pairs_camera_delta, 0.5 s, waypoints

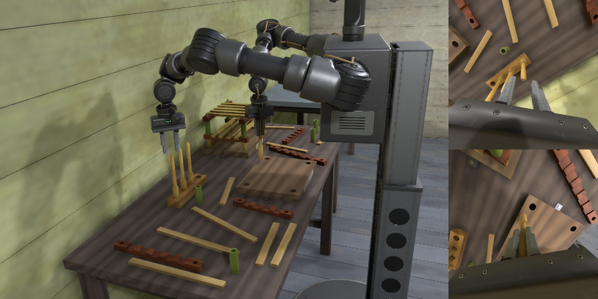R 149 -71 1669, 6 93 36, 95 -16 26, 12. L -186 -2 1392, 6 93 36, -95 16 -26, 32. Base. Camera 715, -6 -93 -37

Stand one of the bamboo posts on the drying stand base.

R: position x=+29 y=-8 z=+29 rotation rx=+0.2 ry=+0.0 rz=-0.2 grip=-12 | L: position x=+0 y=+1 z=-1 rotation rx=+0.2 ry=-0.2 rz=+0.1 | base forward=+0 left=+0 turn_left=+0.0
